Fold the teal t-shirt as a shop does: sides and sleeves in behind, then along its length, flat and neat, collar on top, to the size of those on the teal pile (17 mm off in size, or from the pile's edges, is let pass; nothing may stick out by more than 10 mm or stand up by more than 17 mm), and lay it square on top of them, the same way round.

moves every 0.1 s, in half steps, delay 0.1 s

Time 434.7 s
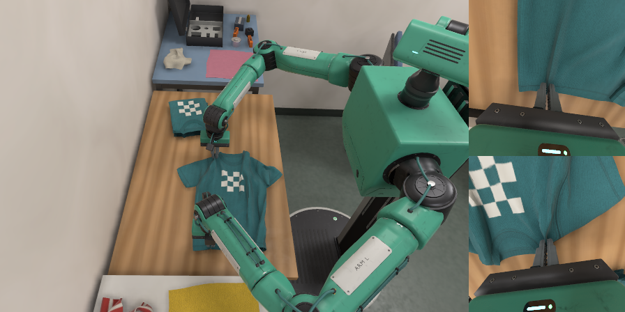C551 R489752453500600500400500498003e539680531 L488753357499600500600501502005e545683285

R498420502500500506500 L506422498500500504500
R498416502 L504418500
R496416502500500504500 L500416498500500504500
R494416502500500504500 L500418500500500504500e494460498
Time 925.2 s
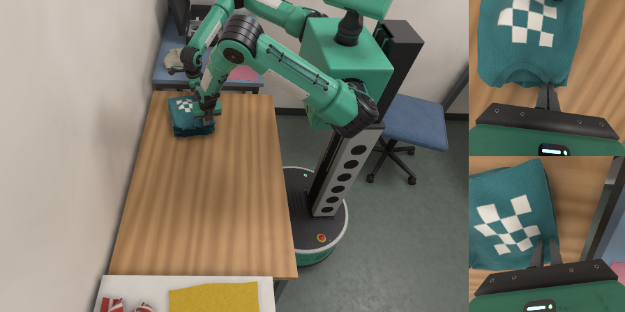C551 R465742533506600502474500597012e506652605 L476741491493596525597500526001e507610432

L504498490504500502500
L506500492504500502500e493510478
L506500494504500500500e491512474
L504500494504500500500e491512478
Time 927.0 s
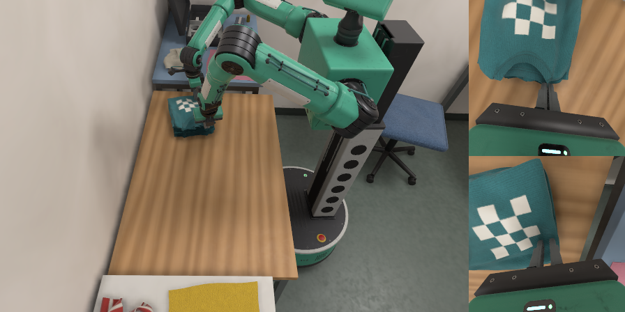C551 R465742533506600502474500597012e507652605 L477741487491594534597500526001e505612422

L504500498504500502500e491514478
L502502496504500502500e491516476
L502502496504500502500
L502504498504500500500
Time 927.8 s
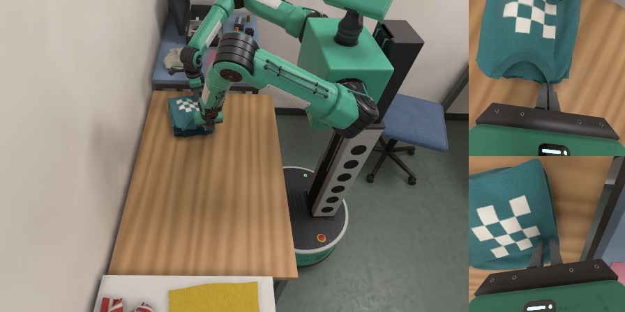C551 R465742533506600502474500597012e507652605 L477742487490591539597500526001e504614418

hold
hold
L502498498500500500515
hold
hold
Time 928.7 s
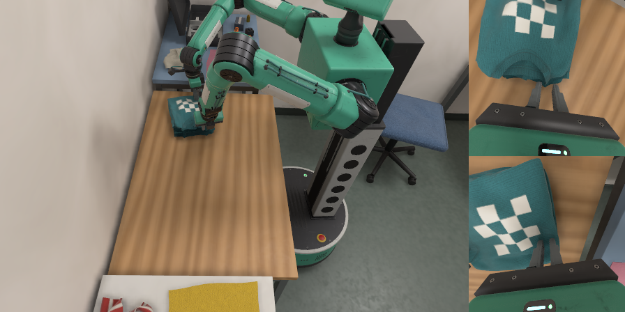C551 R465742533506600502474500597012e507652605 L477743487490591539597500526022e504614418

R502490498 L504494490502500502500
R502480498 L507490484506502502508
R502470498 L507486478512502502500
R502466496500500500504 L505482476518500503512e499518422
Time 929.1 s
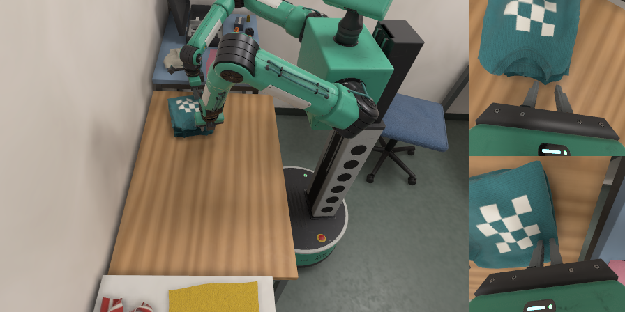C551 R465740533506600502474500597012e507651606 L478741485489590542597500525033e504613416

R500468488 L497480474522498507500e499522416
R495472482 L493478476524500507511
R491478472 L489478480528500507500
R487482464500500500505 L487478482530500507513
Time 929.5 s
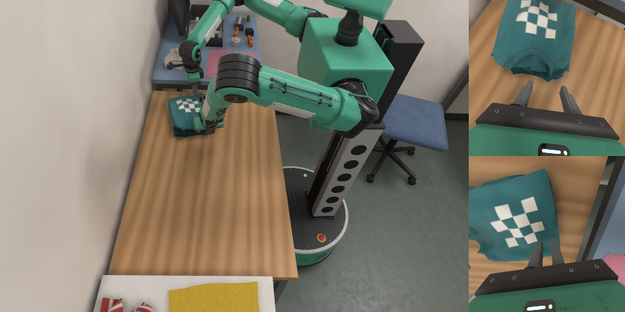C551 R464734531506600502474500597016e507648605 L477737480485582555597500526056e505616400

R487486462 L485480484530500509500
R487490464 L486482486528500509513e524608375
R489494464500500502500 L486484492528502509500e532632379
R487496462498500504503 L484486495530502507512e544658380
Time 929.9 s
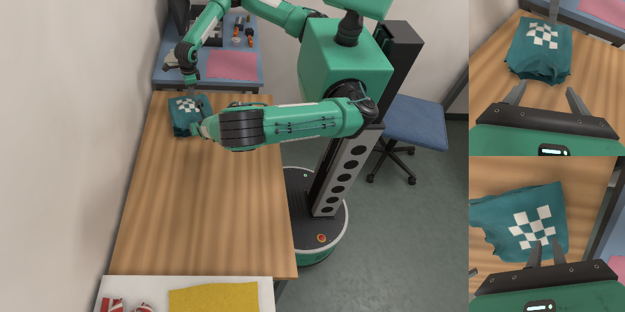C551 R461732523506600502474500597021e503648600 L473734476481568571597500526082e508632375

R485496461 L482488495530500507500e549662402
R487498462 L482488495526500507506e553654426
R489498468500500502500 L484490497522500507500e544622454
R491498476500500504500 L488492498518500505500e535592473
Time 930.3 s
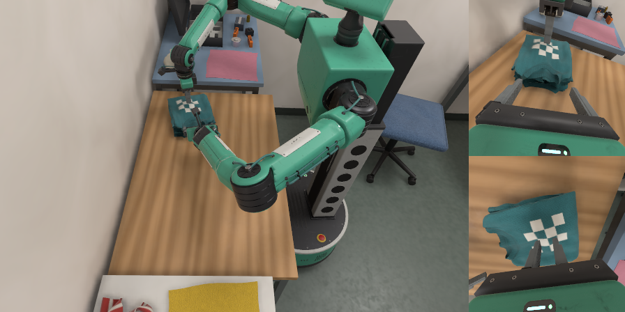C551 R457732515505600501474500597024e499648593 L469732474478553582597500525100e517662355

R496498486 L494492502e522560487
R500498496 L500496502504500502500e510530496
Le502510500
hold
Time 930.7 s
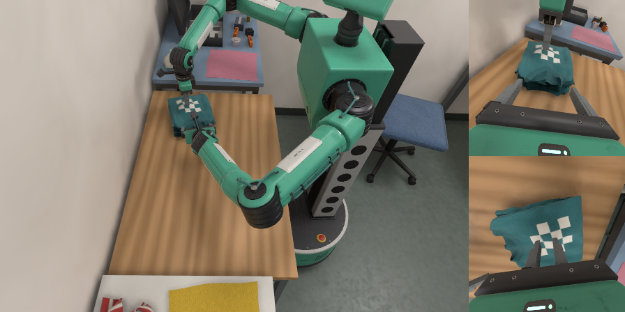C551 R456731513503600501474500597024e497648590 L467731473477547585597500526100e523674351

hold
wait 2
R500498502 L502498504
R500498504
hold
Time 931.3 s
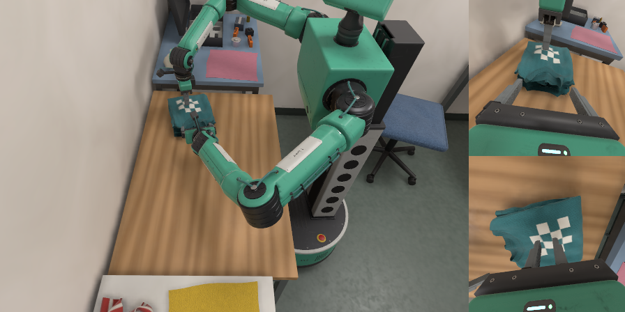C551 R456731513503600501474500597024e497648590 L467732474477547585597500526100e522674351

hold
hold
R504502500
R504506500
R504510500
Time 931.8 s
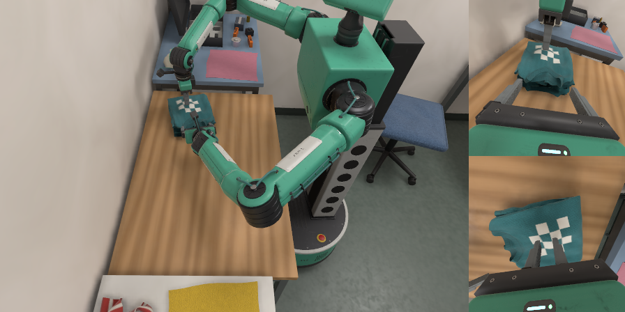C551 R456732513503600501474500597024e497648590 L467732474477547585597500526100e522674351

R502512500
R502514500
R502516502 L504498502
R502516502
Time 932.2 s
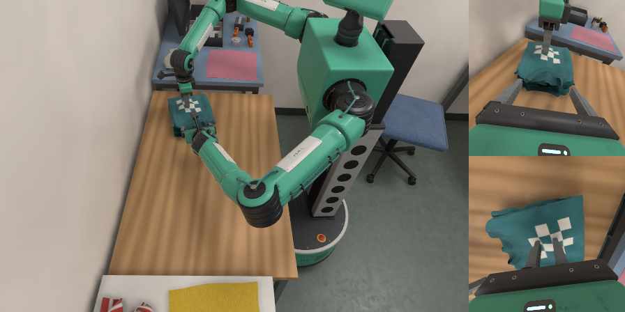C551 R456735513503600501474500597024e497649590 L467732474477547585597500526100e522674351

R502516500
R500516498
R498516498
R494514498
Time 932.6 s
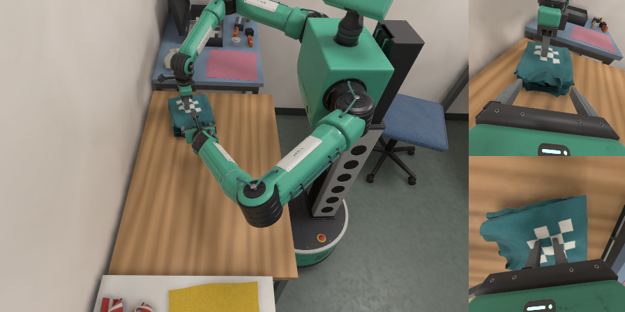C551 R456739513503600501474500597024e497651589 L467732474477547585597500526100e522673351

R494514498
R494514498
R496514500e496508492
R496512500e496502490
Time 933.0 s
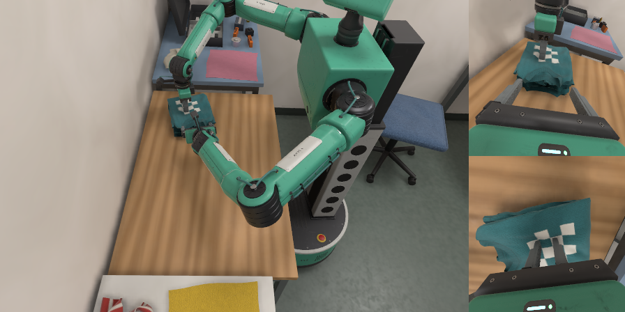C551 R455742513503600501474500597024e496653588 L467731474477547585597500526100e522673351

R496512500
hold
L498498500
hold
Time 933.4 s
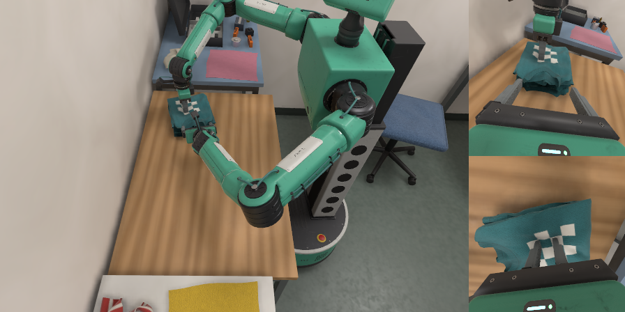C551 R454742513503600501474500597024e495653587 L467731474477547585597501526100e522674351

hold
R500502502
R500492502
R498480500
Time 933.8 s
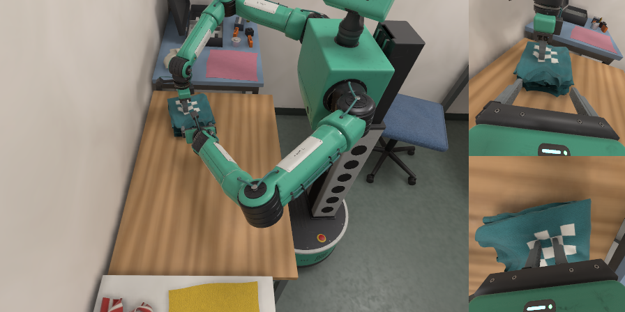C551 R454741513504600501474500596024e495653587 L467732474477547585597500526100e522674351

R500468500
R502458494
R502454488
R501458478
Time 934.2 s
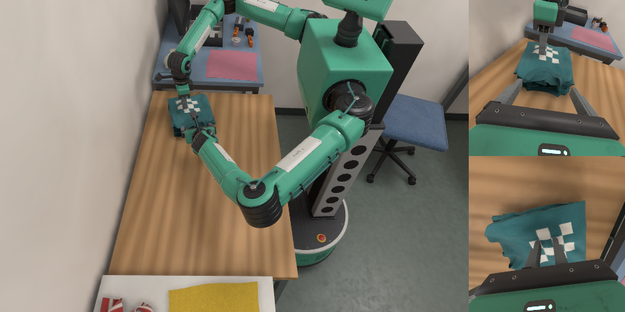C551 R454735512503600501474500597024e496650588 L467732474477547585597500526100e522674351

R499464472
R497472468
R497478468
R497484474
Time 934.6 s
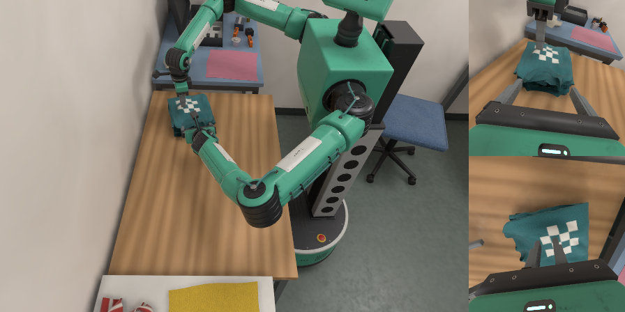C551 R453728506503600501474500597024e495647584 L467732474477547585597500526100e522674351

R497490478498500500500
R500494488
hold
hold
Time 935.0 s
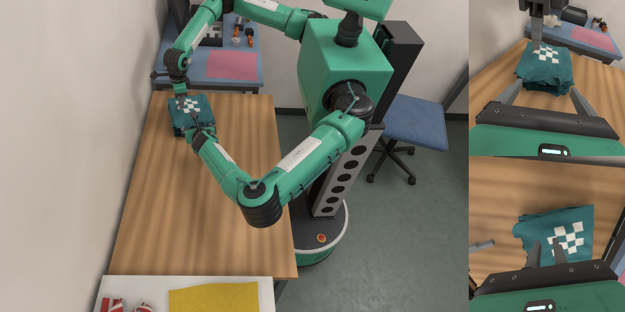C551 R452727502503600501474500597024e493646581 L467732474477547585597500526100e522674351

hold
R495506526500500500503
R488516548
R488526552
R493530534
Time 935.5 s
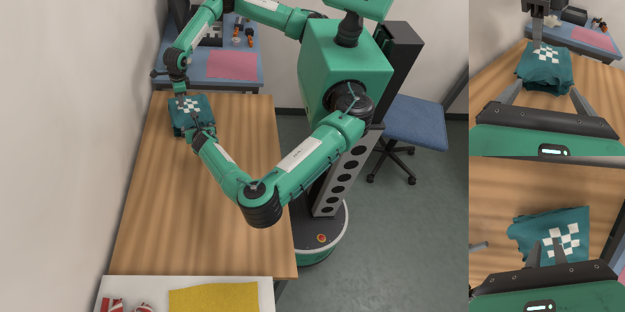C551 R451728507503600501474500597024e495647584 L467732474477547585597500526100e522674351

R499538518
R500544506e494516490
R500540500e491514484
R498528498e494514488
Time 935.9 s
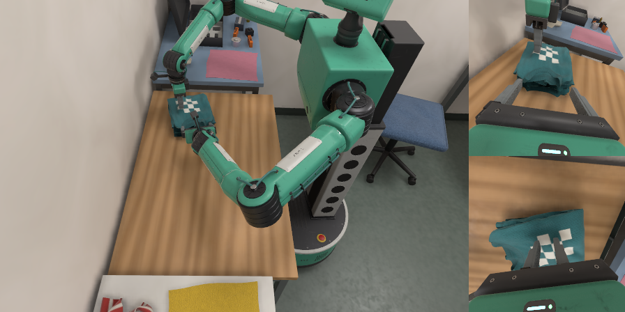C551 R450737512504600500474501597027e495651586 L467732474477547585597500526100e522674351

R498522500e494522490
R498518500
R500516500
R500510500
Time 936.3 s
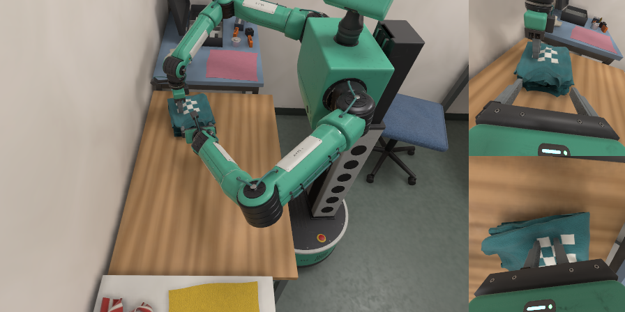C551 R449741511504600500474500597027e494654585 L467731474477547585597500526100e522673351

R500510500
R500506502
R500490502
R500472500
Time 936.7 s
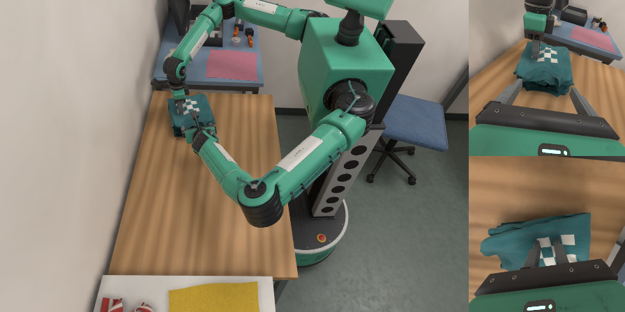C551 R449742511504600500474501597027e494654584 L467731474477547585597500526100e522674351

R498458500
R496452498
R488464496
R478482493
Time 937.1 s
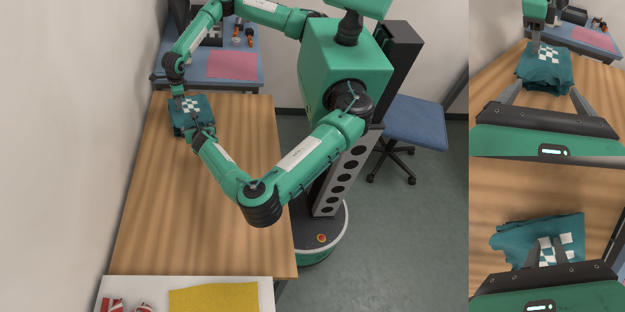C551 R448736511503600500474501597027e495651585 L467732474477547585597500526100e522674351

R482510495
R494532498
R500538500
R500530500
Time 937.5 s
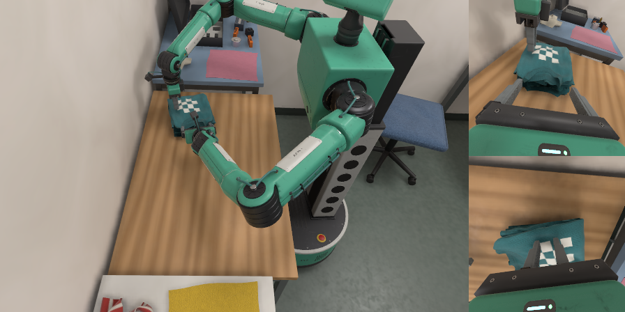C551 R445736510504600501474500597027e494652583 L467732474477547585597500526100e522674351

R500522500
R500520500
R500516502
R500510502
